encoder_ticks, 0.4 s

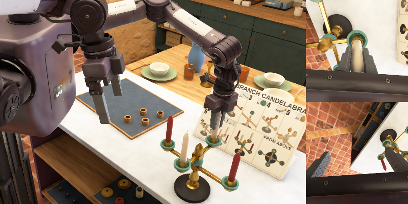R joints 168 40 -109 138 -67 52 -169, 298 -116 494, 20 0 -98, 0 100 0, 110. L joints 108 26 -123 72 -70 22 87, 591 206 254, 0 0 -100, 75 66 0, 20. Torso joints 840. Base. Camera 446 -691 866, -8 85 -52, 99 13 6
3965,2500,803,3622,1290,2640,122,110,3272,2342,650,2870,1247,2303,3037,20,840,0,0,2048

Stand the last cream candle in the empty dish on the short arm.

3965,2500,803,3621,1290,2640,122,110,3272,2341,649,2868,1246,2305,3036,33,840,0,0,2048
